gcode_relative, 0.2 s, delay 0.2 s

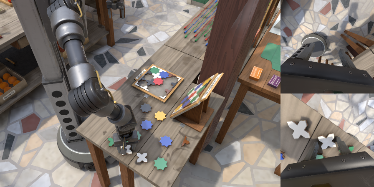R 235 -560 822, -1 0 -100, -100 0 1, 60. L 319 378 983, 0 0 -100, 95 -30 0, 80. Base. Camera 192 -1136 1879, 13 65 -75, 98 -19 0

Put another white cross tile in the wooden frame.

T1 G91 G1 X0.0 Y0.0 Z0.0 A0.0 B0.0 C0.0 S35.6
